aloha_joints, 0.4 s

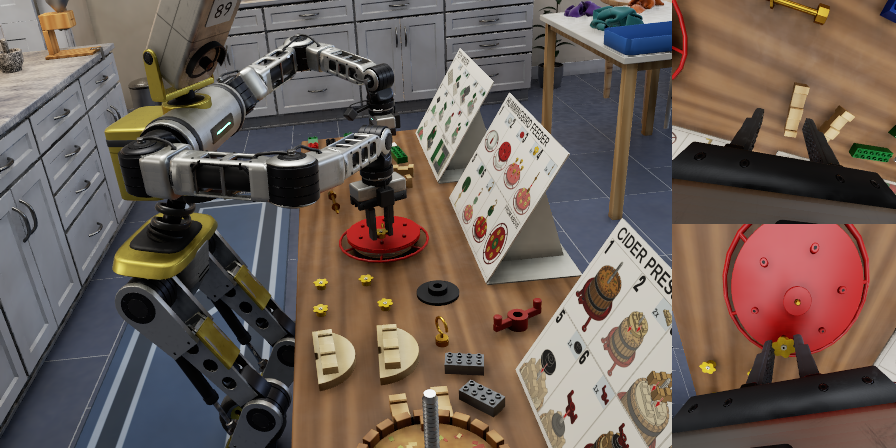R joints 89 12 -96 88 -91 84 -50, 433 6 846, 0 -1 -100, 80 59 0, 27. L joints 119 73 -123 112 -84 82 -122, 388 345 887, 0 0 -100, -37 93 0, 55. Torso joints 337. Base. Camera 688 -1250 1506, -24 86 -44, 97 22 -10
[2.073, 1.268, -2.140, 1.961, -1.472, 1.432, -2.121, 0.50, 1.557, 0.213, -1.672, 1.541, -1.584, 1.473, -0.878, 0.25, 0.337, 0.000, 0.000, 0.000]

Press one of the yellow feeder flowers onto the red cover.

[2.073, 1.269, -2.140, 1.962, -1.472, 1.432, -2.121, 0.50, 1.538, 0.214, -1.685, 1.538, -1.601, 1.456, -0.881, 0.00, 0.337, 0.000, 0.000, 0.000]
